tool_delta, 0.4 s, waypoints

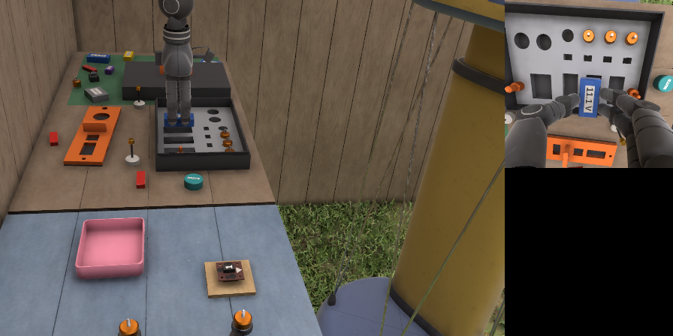R -142 522 1093, 1 100 1, 16 1 -99, 31, tips 0 -27 177, 15 27 178, -15 26 178. Base. Camera 1412, 4 52 85, 100 -7 0

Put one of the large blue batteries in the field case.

R499512531499500499485t500509497i500495499m500493498 B500500500
